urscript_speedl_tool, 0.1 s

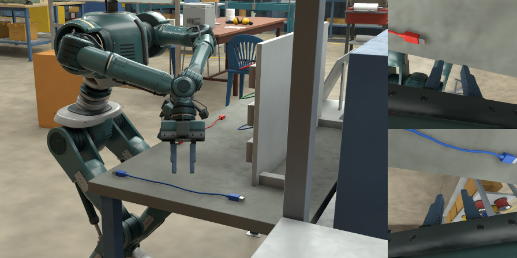R -26 470 1196, 1 88 -47, 100 -1 0, 34. L -94 496 1569, -41 89 21, -46 0 -89, 34. Base. Camera 555, 0 29 96, 100 0 0

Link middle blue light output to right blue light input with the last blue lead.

speedl(in_tool([0.000, 0.000, 0.000, 0.00, 0.00, 0.00]), a=5) # right
rq_move(177) # right
speedl(in_tool([0.000, 0.000, 0.000, 0.00, 0.00, 0.00]), a=5) # left
rq_move(177) # left
set_base([0.003, -0.170, -0.01])
